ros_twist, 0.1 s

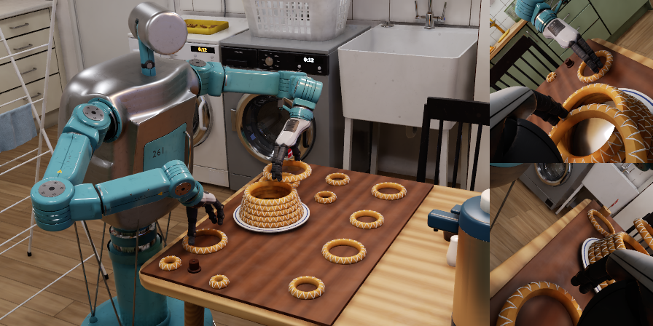R 402 -173 47, 0 3 -100, -1 100 3, 96, tips 15 -12 123, 21 105 125, 4 106 126. L 502 98 129, 0 -3 -100, -2 100 -3, 96, tips 16 20 119, 21 -111 121, 4 -112 122. Base. Camera 1327 -1434 881, -49 78 -39, 86 51 -5

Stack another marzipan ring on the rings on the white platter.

right_twist: {linear: {x: 0.000, y: 0.000, z: 0.000}, angular: {x: 0.00, y: 0.00, z: 0.00}}
right_gripper: {position: 0.096}
right_thumb: {thumb_x: 0.000, thumb_y: 0.000, thumb_z: 0.000}
right_index: {index_x: 0.000, index_y: 0.000, index_z: 0.000}
right_middle: {middle_x: 0.000, middle_y: 0.000, middle_z: 0.000}
left_twist: {linear: {x: -0.036, y: -0.182, z: -0.005}, angular: {x: 0.00, y: 0.00, z: 0.00}}
left_gripper: {position: 0.096}
left_thumb: {thumb_x: 0.000, thumb_y: 0.000, thumb_z: 0.000}
left_index: {index_x: 0.000, index_y: 0.000, index_z: 0.000}
left_middle: {middle_x: 0.000, middle_y: 0.000, middle_z: 0.000}
cmd_vel: {linear: {x: 0.000, y: 0.000}, angular: {z: 0.00}}
